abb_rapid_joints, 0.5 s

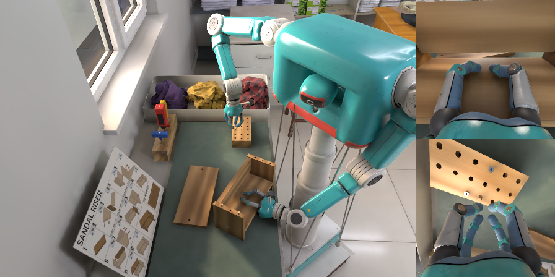R joints 12 83 -69 135 39 -59 42, 164 -374 109, -2 0 -100, 90 45 -1, 18, tips 0 -16 123, 15 0 123, 0 16 123, -15 0 123. L joints 4 -10 -9 53 -80 54 -173, 379 -40 58, 42 -91 -6, -63 -34 69, 19, tips 0 18 122, 19 0 123, 0 -14 122, -13 0 122. Torso joints 633. Base. Camera 870 534 1090, -38 -63 -68, -82 57 -7
T_ROB_R: MoveAbsJ [12.0,82.9,-69.5,134.9,39.0,-59.3,42.0], vmax, fine, tool0;
T_ROB_R: g_MoveTo 17.7;
T_ROB_R: Set_thumb [0.0,-15.5,123.0];
T_ROB_R: Set_index [15.4,0.0,122.7];
T_ROB_R: Set_middle [0.0,15.6,123.2];
T_ROB_R: Set_ring [-15.4,0.0,122.8];
T_ROB_L: MoveAbsJ [4.0,-9.9,-8.9,52.7,-79.5,53.6,-173.2], vmax, fine, tool0;
T_ROB_L: g_MoveTo 18.7;
T_ROB_L: Set_thumb [0.0,18.3,121.6];
T_ROB_L: Set_index [19.3,0.0,122.5];
T_ROB_L: Set_middle [0.0,-13.7,122.4];
T_ROB_L: Set_ring [-13.4,0.0,121.8];
Set_torso [633.0];
Set_base [0.0,0.0,0.0];

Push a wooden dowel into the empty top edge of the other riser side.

T_ROB_R: MoveAbsJ [9.1,84.4,-70.0,135.1,35.4,-56.9,42.8], vmax, fine, tool0;
T_ROB_R: g_MoveTo 17.9;
T_ROB_R: Set_thumb [0.0,-15.2,123.4];
T_ROB_R: Set_index [15.0,0.0,123.5];
T_ROB_R: Set_middle [0.0,15.4,123.9];
T_ROB_R: Set_ring [-15.0,0.0,123.5];
T_ROB_L: MoveAbsJ [3.7,-9.9,-9.1,53.2,-79.7,53.4,-172.7], vmax, fine, tool0;
T_ROB_L: g_MoveTo 3.7;
T_ROB_L: Set_thumb [-1.0,-7.7,104.6];
T_ROB_L: Set_index [-20.7,-1.0,86.5];
T_ROB_L: Set_middle [-3.0,27.3,79.4];
T_ROB_L: Set_ring [25.6,-1.0,79.8];
Set_base [-0.3,0.0,0.0];
